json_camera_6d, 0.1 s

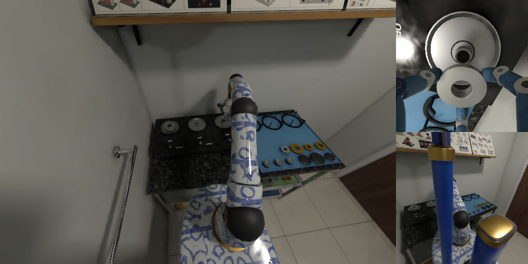R 212 -118 915, 1 65 76, 8 -76 64, 59, tips 0 -38 146, 32 18 146, -32 18 146. Base. Camera 761, 0 -65 -76
{"arm": {"position": [0.212, -0.118, 0.915], "rotation": [-0.997, -0.050, 0.060, 0.077, -0.763, 0.642], "gripper": 0.059, "thumb": [0.000, -0.038, 0.146], "index": [0.032, 0.018, 0.146], "middle": [-0.032, 0.018, 0.146]}, "base": [0.000, 0.000, 0.000]}

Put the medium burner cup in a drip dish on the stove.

{"arm": {"position": [0.204, -0.114, 0.915], "rotation": [-0.997, -0.050, 0.060, 0.077, -0.763, 0.642], "gripper": 0.044, "thumb": [0.000, -0.026, 0.143], "index": [0.018, 0.010, 0.141], "middle": [-0.017, 0.010, 0.142]}, "base": [0.000, 0.000, 0.000]}
